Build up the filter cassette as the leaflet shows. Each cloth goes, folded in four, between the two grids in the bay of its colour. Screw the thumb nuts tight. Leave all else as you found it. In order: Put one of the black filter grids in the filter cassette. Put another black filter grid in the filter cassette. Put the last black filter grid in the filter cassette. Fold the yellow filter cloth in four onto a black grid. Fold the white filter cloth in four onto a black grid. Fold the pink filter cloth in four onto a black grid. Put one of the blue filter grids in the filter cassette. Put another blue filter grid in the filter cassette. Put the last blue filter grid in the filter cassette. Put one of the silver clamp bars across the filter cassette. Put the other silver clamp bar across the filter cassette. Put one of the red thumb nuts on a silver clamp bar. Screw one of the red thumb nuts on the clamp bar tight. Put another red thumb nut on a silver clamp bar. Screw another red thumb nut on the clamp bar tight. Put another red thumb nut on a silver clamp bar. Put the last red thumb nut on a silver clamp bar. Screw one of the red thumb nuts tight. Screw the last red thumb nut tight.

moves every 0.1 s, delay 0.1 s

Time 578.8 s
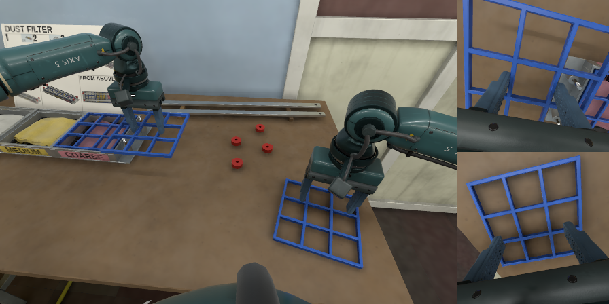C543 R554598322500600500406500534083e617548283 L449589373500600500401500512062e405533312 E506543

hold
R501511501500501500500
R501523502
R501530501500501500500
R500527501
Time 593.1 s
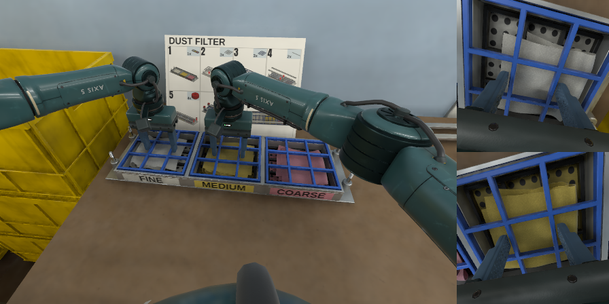C543 R503604366500600500401500513072e553547310 L454605373500600500401500512072e408540314 E506543

hold
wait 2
R500497500 L500496500
R500492500 L500490500
R500485500 L500483500500499500500
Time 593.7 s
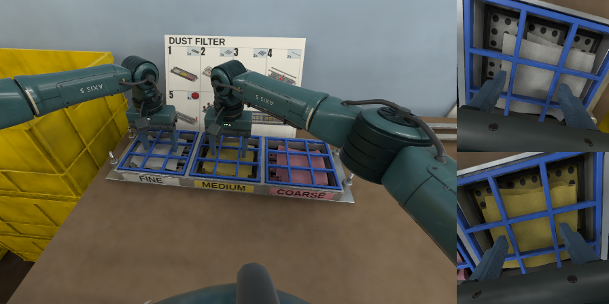C543 R503603366500600500401500513072e553547310 L454604373500600500401500513072e408540314 E506543

R501480499500502500500 L500479500500497500504
R509474497500506500500 L500478500500491500500
R519471494500511500497 L500478500500485500505
R528477491499514500500 L500480500500482500500
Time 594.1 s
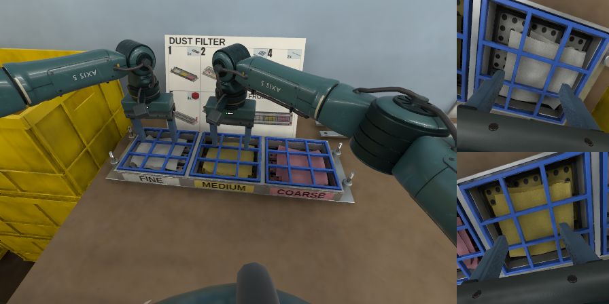C543 R507592365500600501402500521069e559542311 L454594373500600500400500500079e408536314 E506543

R532485489499515500500 L500482500500482500503
R534493490499515500500 L499486500500482500500
R535497490500515500497 L500488500500482500503
R535499491500514500500 L500491500500482500500
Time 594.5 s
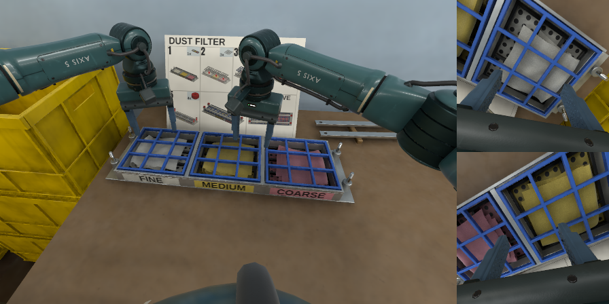C543 R519588361500600500408500540066e571541310 L454588373501600500403501477085e407534313 E506543

R536499491499514500500 L500493500500482500500
R537499491499515500500 L501495501500482500500
R538500491499515500497 L501496502500482500500
R539500491500514500500 L502496504500482500500
